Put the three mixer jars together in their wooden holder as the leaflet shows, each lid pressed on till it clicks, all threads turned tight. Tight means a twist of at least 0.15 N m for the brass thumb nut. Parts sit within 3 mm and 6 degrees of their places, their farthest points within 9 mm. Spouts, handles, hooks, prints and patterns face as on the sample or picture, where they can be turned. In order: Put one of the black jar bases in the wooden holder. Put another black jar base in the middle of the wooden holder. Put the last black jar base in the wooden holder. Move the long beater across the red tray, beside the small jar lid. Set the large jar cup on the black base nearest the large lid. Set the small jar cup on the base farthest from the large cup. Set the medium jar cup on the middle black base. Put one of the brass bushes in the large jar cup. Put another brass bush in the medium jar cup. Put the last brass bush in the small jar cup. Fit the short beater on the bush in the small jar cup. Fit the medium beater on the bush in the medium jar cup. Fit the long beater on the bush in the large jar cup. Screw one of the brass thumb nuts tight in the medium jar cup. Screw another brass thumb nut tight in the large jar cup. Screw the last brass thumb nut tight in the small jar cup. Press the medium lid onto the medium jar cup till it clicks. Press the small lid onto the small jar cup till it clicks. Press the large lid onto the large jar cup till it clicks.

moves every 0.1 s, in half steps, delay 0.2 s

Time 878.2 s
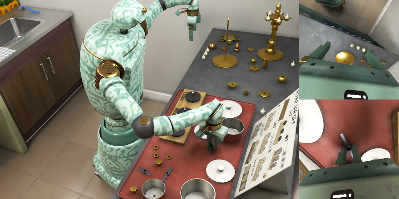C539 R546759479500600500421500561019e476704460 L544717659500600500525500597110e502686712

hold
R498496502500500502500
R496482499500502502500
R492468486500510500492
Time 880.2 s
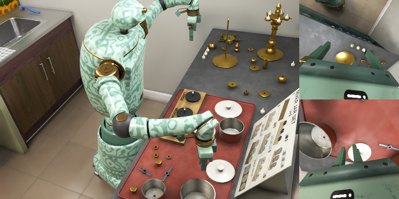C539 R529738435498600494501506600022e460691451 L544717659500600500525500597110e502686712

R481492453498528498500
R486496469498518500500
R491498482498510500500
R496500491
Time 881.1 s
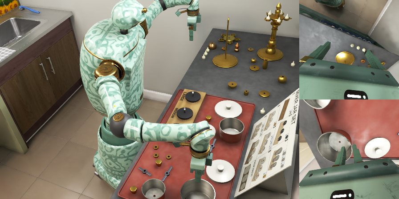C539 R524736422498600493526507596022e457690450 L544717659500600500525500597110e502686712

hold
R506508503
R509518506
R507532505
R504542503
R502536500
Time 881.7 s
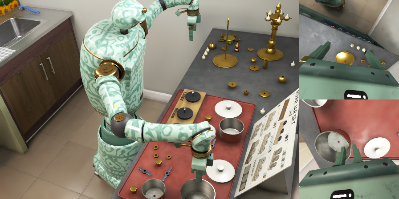C539 R525738423498600493526507596022e458691451 L544717659500600500525500597110e502686712

R500524500
hold
R498502500
hold
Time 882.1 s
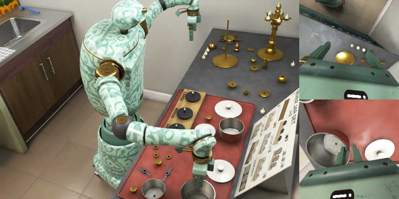C539 R526745423498600493526507596022e459693451 L544717659500600500525500597110e502686712

R498500500500500500478
hold
hold
hold
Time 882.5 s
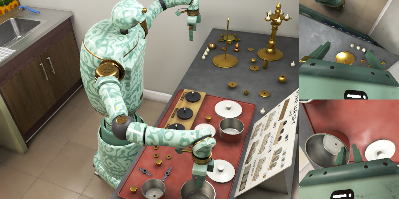C539 R526746423498600493526507596010e458694451 L544717659500600500525500597110e502686712

R501492506
R502482513
R502474533
R504470562
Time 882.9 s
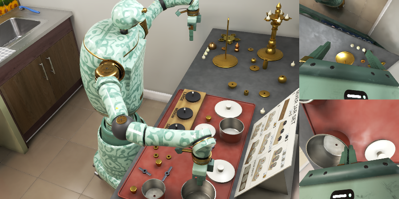C539 R526746423498600493526507596003e458693451 L544717659500600500525500597110e502686712

R508470587
R509472602500502500500
R508476605
R510476608
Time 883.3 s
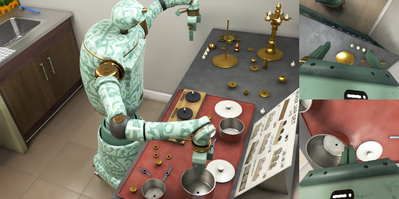C539 R527740435498600493526507596003e457691450 L544717659500600500525500597110e502686712

R510478608
R511478610
R509478610
R509480610
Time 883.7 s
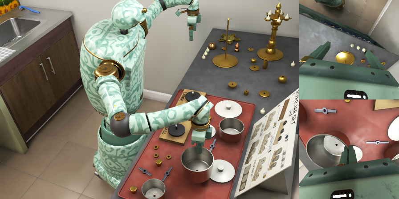C539 R529736456498600493527507596003e458689451 L544717659500600500525500597110e502686712

R509480610
R509482610
R511482610
R511484610
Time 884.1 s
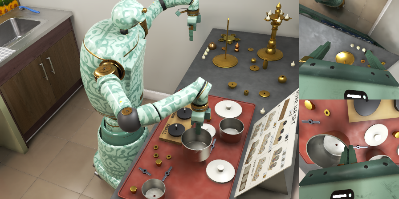C539 R531732479498600493527507596003e466686454 L544717659500600500525500597110e502686712

R510486608
R508486607500502500500
R509486610
R509488610
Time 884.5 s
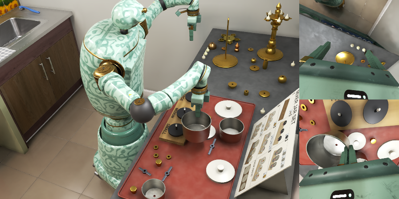C539 R533729502498600493527507596003e478681460 L544717659500600500525500597110e502686712

R510490608
R510492608e562484569
R510492608e559490573
R510494608
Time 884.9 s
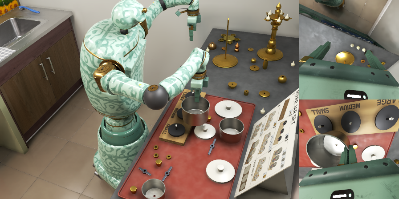C539 R535727525498600493528507596003e491675472 L544717659500600500525500597110e502686712

R508496605
R509498602
R506500583
R505500556498502498500
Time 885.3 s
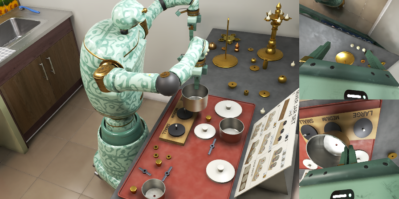C539 R537726547497600493528507596003e502673488 L544717659500600500525500597110e502686712

R503500529
R500498512500500500500
R500498502
hold
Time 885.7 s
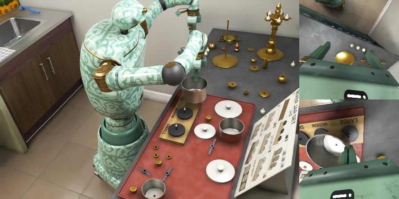C539 R538727560498600493529507596003e507671499 L544717659500600500526500597110e502686712

hold
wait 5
R498496500
hold
hold
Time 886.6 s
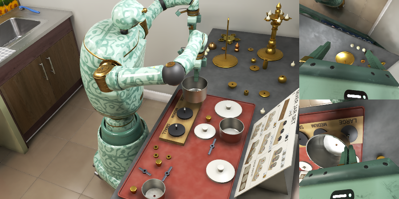C539 R538727560498600493528507596003e507671499 L544717659500600500525500597110e502686712

hold
R497498514
R498500532e509502526
R498500551e514506542
R499502559500500500500
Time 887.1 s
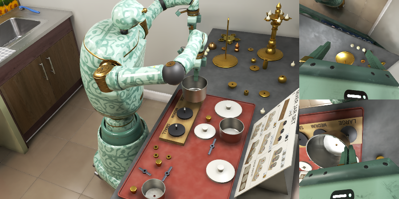C539 R538726562498600493528507596003e508671500 L544717659500600500525500597110e502686712

R498504553
R497508538
R496512520
R499516506
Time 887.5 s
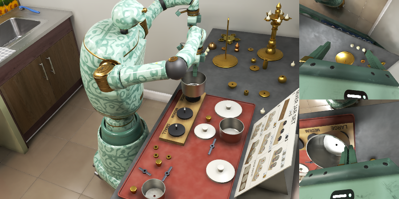C539 R538727573497600493528507596003e510672509 L544717659500600500525500597110e502686712

R500518500
R498516500
R498514500
R498512500
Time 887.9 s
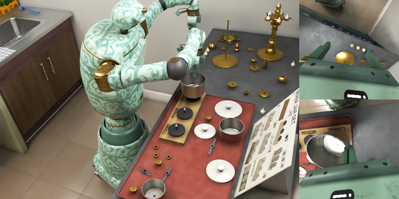C539 R538731575497600494528507596003e511674511 L544717659500600500526500597110e502686712

hold
R498506498
hold
hold
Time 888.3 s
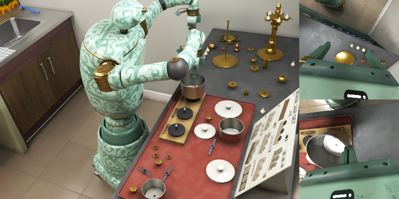C539 R537733575498600492528508596003e512675512 L544717659500600500525500597110e502685712

R500504498
R500502498
R500502498502500500500
R500502500
R498502500
R496502499
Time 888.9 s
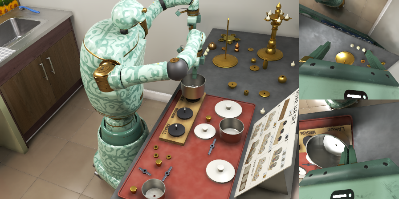C539 R538733575497600493528508596003e512675512 L544717659500600500525500597110e502686712

hold
R496502497
R499502496
hold
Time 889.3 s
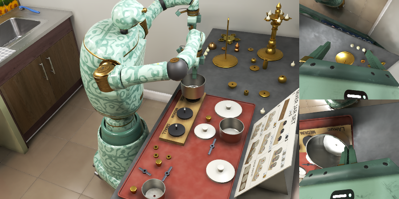C539 R537733575498600493528508596003e512675512 L544717659500600500525500597110e502686712

R500504498
R502504498
R500500500
hold
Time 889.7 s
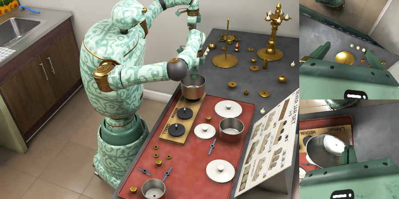C539 R538733575497600493528507596003e512675511 L544717659500600500525500597110e502686712

R496498501
hold
R498500500
hold
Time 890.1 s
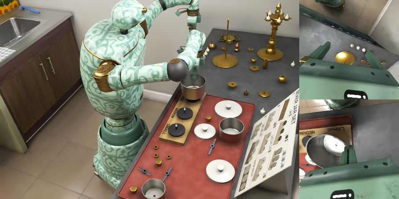C539 R538733575497600494528507596003e512676511 L544717659500600500525500597110e502686712

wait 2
R498506500
R498514500
R500518500
R500514500500500500513
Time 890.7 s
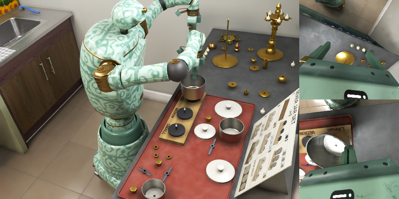C539 R537734575497600494528507596003e512676511 L544717659500600500525500597110e502686712

R498508500
hold
hold
R500498500
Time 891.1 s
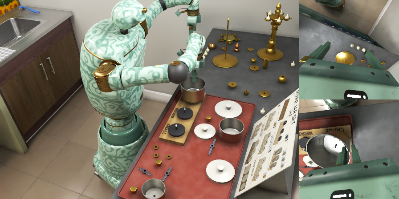C539 R538737575497600494528507596016e512678511 L544717659500600500525500597110e502686712

R500488500
R498476500
R498464500
R497460495500500500506
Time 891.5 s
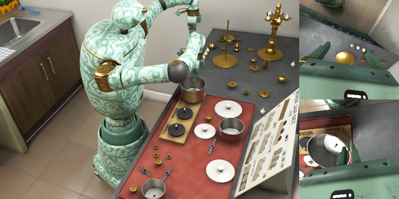C539 R538735575497600494528507596016e512677511 L544717659500600500525500597110e502686712

R490468476502500500500e491482474
R481480449e484494444
R471488421502500500500e475498418
R464490403502500500500e462496401
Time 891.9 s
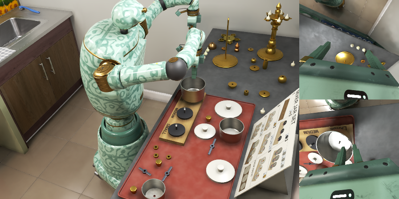C539 R536729571498600494528506596022e511673509 L544717659500600500525500597110e502686712

R459494394502500500500e452502393
R459496394502498500500e443506395
R459498394502498500500e436512400
R460498392502500500500
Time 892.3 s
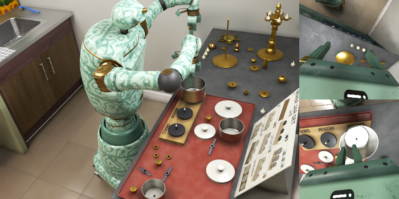C539 R529727551498600496528504596022e503673490 L544717659500600500525500597110e502686712

R458500392502500500500
R458502392502498500500
R460502392502498500500
R459502394502498500500
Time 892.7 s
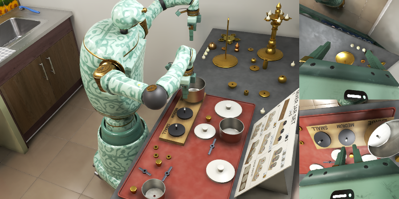C539 R521727529499600499527502596022e489675469 L544717659500600500525500597110e502685713

R459504394502498500500e397526441
R459504394502500500500e395530451
R460506392502500500500
R460506392502498500500
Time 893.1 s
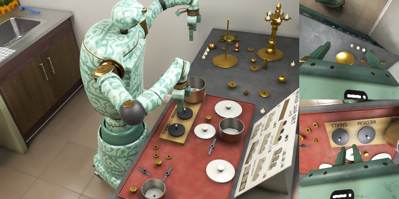C539 R513728507500600501526499597022e468680455 L544717659500600500525500597110e502686713

R460508392502498500500
R460508392
R460508392502500500500
R460510392502500500500
